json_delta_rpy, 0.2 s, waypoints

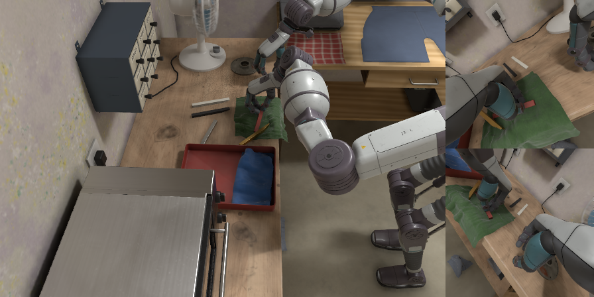R 668 -337 876, 0 -1 -100, 91 42 -1, 24, tips 21 36 153, 30 80 155, 6 81 154. L 701 -147 847, -2 1 -100, -100 -3 1, 0, tips 21 -49 151, 30 -64 153, 6 -70 154. Base. Camera 700 984 1855, 9 -67 -74, -100 -9 -4

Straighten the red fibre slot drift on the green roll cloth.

{"right": {"position": {"x": 0.5, "y": -0.1, "z": -0.1}, "thumb": {"thumb_x": 0.1, "thumb_y": -0.5, "thumb_z": 0.8}, "index": {"index_x": 0.0, "index_y": 0.1, "index_z": 0.0}, "middle": {"middle_x": 0.0, "middle_y": 0.1, "middle_z": 0.0}}, "left": {"position": {"x": 0.5, "y": -3.2, "z": -4.1}, "rotation": {"roll": 0.1, "pitch": -0.5, "yaw": 3.5}, "thumb": {"thumb_x": 2.4, "thumb_y": -11.5, "thumb_z": -3.6}, "index": {"index_x": 0.0, "index_y": 8.5, "index_z": -3.0}, "middle": {"middle_x": 0.0, "middle_y": 5.4, "middle_z": -2.0}}, "base": {"forward": -0.1, "left": 0.0, "turn_left": 0.0}}
